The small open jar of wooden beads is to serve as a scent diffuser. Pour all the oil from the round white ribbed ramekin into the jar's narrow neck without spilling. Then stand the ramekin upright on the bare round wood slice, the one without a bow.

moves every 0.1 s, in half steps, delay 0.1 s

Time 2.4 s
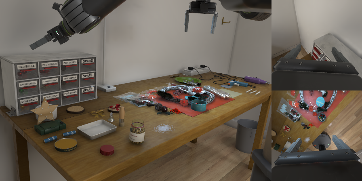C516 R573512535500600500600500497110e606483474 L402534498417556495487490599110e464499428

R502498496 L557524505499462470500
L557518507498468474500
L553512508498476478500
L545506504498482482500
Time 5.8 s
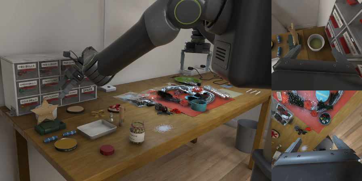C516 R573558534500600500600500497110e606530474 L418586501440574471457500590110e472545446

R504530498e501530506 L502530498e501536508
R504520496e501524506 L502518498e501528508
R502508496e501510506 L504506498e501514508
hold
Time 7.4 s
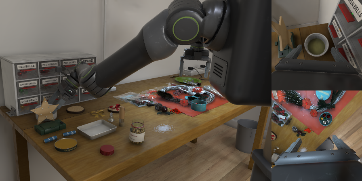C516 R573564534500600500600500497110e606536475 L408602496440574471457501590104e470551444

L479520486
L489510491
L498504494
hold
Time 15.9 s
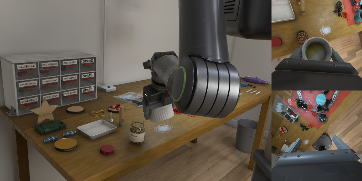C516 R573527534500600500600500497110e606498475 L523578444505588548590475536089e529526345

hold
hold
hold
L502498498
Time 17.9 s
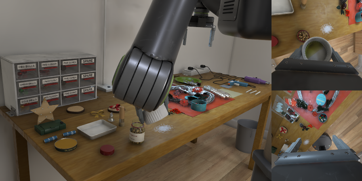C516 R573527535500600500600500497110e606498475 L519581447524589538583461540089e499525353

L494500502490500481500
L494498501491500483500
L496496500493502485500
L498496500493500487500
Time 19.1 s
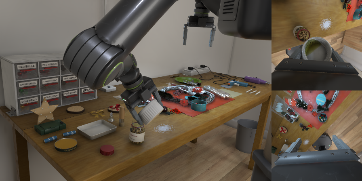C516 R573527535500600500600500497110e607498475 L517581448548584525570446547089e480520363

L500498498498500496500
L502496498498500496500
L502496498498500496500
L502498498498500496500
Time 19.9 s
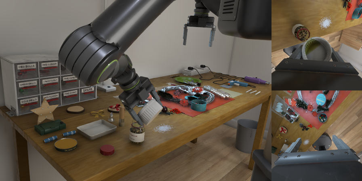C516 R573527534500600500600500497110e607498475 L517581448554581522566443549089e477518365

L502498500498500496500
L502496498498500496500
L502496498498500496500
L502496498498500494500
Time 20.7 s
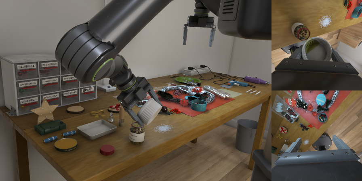C516 R573527535500600500600500497110e607498475 L516581448559579519563441551089e476518367

hold
hold
hold
hold
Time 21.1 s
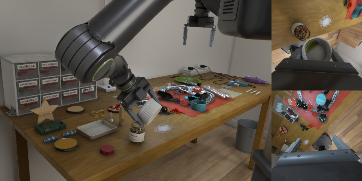C516 R573527534500600500600500497110e607498475 L517581448559579519563441551089e476518367

hold
hold
hold
hold
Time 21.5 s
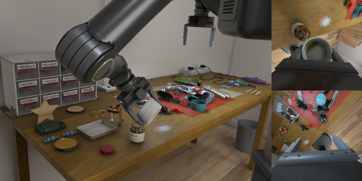C516 R573527534500600500600500497110e607498475 L517581448559579519563441551089e476518367

hold
hold
hold
hold
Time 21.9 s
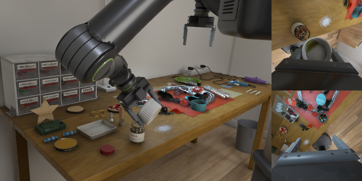C516 R573527534500600500600500497110e607498475 L517581448559579519563441551089e476518367

hold
hold
hold
hold
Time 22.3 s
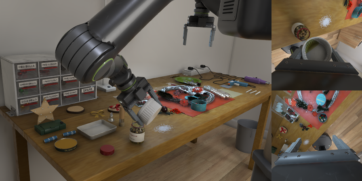C516 R573527534500600500600500497110e607498475 L517581448559579519563441551089e476518367

hold
hold
hold
hold
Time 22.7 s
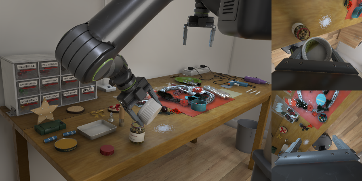C516 R573527534500600500600500497110e607498475 L517581448559579519563441551089e476518367

hold
hold
hold
hold
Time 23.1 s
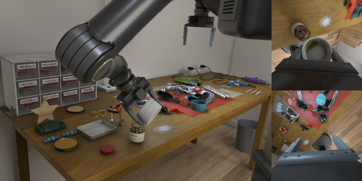C516 R573527534500600500600500497110e607498475 L517581448559579519563441551089e476518367

hold
hold
hold
hold
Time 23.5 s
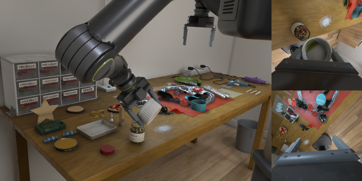C516 R573527534500600500600500497110e607498475 L517581448559579519563441551089e476518367

hold
hold
hold
hold
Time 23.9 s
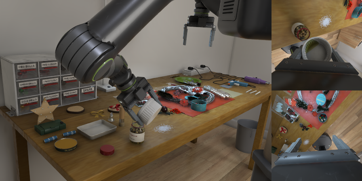C516 R573527534500600500600500497110e607498475 L517581448559579519563441551089e476518367

hold
hold
hold
hold
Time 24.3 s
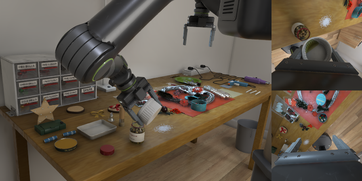C516 R573527534500600500600500497110e607498475 L517581448559579519563441551089e476518367

hold
hold
hold
hold
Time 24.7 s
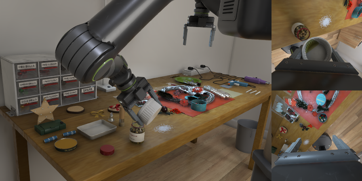C516 R573527534500600500600500497110e607498475 L517581448559579519563441551089e476518367

hold
hold
hold
hold
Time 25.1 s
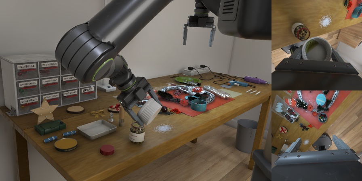C516 R573527534500600500600500497110e607498475 L517581448559579519563441551089e476518367

hold
L502496498500500498500
L504496498498500496500
hold
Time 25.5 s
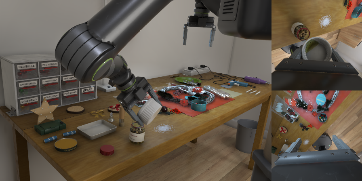C516 R573527534500600500600500497110e607498475 L517581448560578519562440551089e475518367

L502498500498500498500
L502498498498500496500
hold
L502498498500500496500
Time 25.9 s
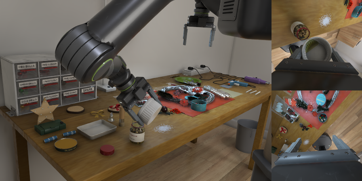C516 R573527535500600500600500497110e607498475 L517581448561577518560440552089e475518368

L502498498500502496500
L502496498498502496500
L502496498498500496500
hold
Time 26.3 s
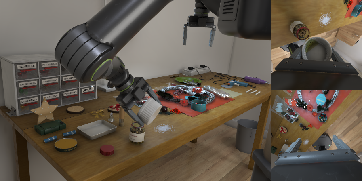C516 R573527535500600500600500497110e607498475 L517581448564575516559439553089e475518369

L502498498498500496500
L502498498498500496500
L500496500498500496500
L502496500498500496500
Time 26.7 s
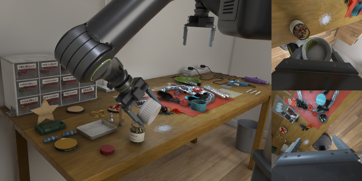C516 R573527534500600500600500497110e607498475 L517581448566574515557438554089e474519370

L502498498498500496500
L502498498500500496500
L500496498500500496500
L500496498498500496500
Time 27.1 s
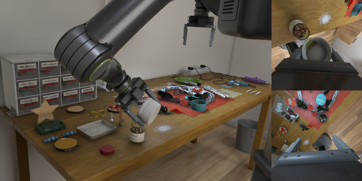C516 R573527534500600500600500497110e607498475 L517581448568572514555437554089e474519370

L502496498498500496500
L502496500498500496500
L500498500498500496500
L500498498498500496500
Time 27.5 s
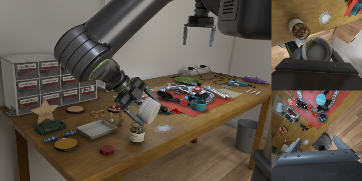C516 R573527534500600500600500497110e607498475 L516581448570570513553436556089e474519371

L502496498498500496500
L502496498498500496500
L502496498498500494500
L500496498498500494500
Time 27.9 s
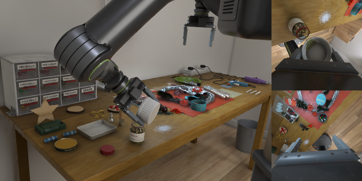C516 R573527534500600500600500497110e607498475 L516580448573568512551436557089e473519372

L500498498498500496500
L502496500498500496500
L502496500498500494500
L500496498498500494500
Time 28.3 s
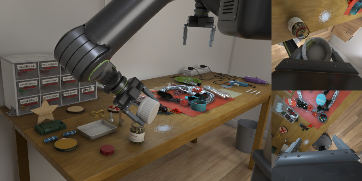C516 R573527534500600500600500497110e607498475 L516580448575565510549435558089e473520374

L500496498498500494500
L500496498498500494500
L500498498498500494500
L500498498496500494500
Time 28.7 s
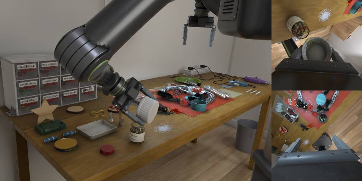C516 R573527534500600500600500497110e607498475 L516580448578562509546434560089e473520375

L502496500496500494500
L500496500498500494500
L500496498498500494500
L500496498498500494500
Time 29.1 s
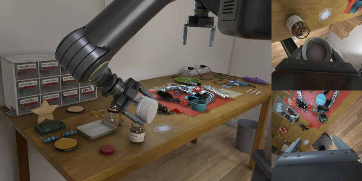C516 R573527535500600500600500497110e607498475 L516579449581559507543434562089e473521376

L500496500495500492500
L500496500495500492500
L500496500495500492500
L498496500495500492500
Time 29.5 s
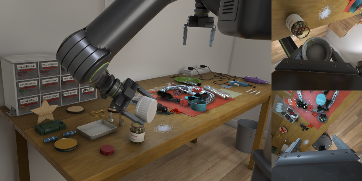C516 R573527535500600500600500497110e607498475 L515579449584554505539434564089e473522378

L500494498495500490500
L498494498495500490500
L498494500495500488500
L498496500495500488500
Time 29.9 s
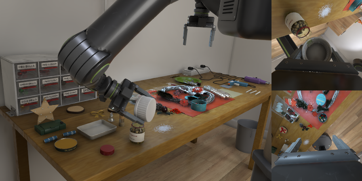C516 R573527534500600500600500497110e607498475 L514578449588547504533433566089e473523380

L500496500
hold
hold
hold
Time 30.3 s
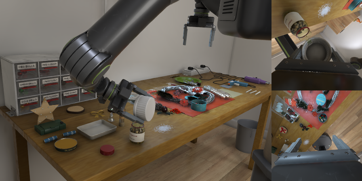C516 R573527535500600500600500497110e607498475 L514578450589545503532433567089e473523381

hold
hold
hold
hold
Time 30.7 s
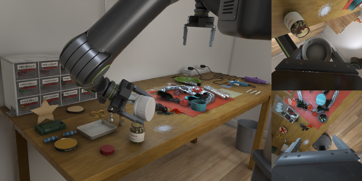C516 R573527534500600500600500497110e607498475 L514578450589545503532433567089e473523381

L500496498496500494500
L498496500493500487500
L498496502493500485500
L498494502493500487500
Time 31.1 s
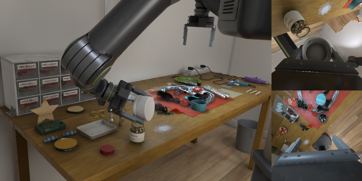C516 R573527534500600500600500497110e607498475 L513578450592538501526434570089e474525384

L496492500493500487500
L496492500493500485500
L496494500493500485500
L498496500493500487500
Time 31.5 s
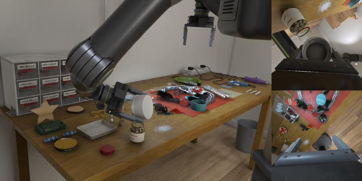C516 R573527534500600500600500497110e607498475 L512577451596528499519436574089e475527388

L498496500493500489500
L500496500495500492500
hold
L502498498
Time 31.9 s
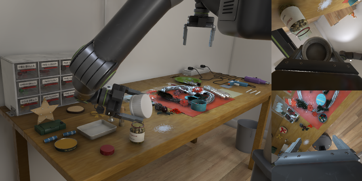C516 R573527535500600500600500497110e607498475 L512577451598522499515437576089e476529390

hold
hold
hold
hold
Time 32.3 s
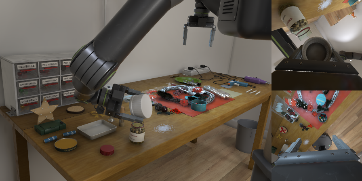C516 R573527534500600500600500497110e607498475 L511577451598522499515437576089e476529390

hold
hold
hold
hold
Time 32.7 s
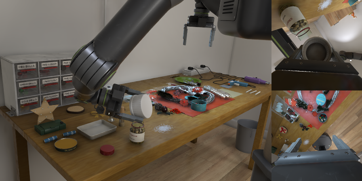C516 R573527534500600500600500497110e607498475 L512577451598522499515437576089e476529390

hold
hold
hold
hold
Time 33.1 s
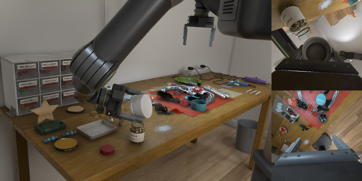C516 R573527535500600500600500497110e606498475 L511577451598522499515437576089e476529390

hold
hold
hold
hold
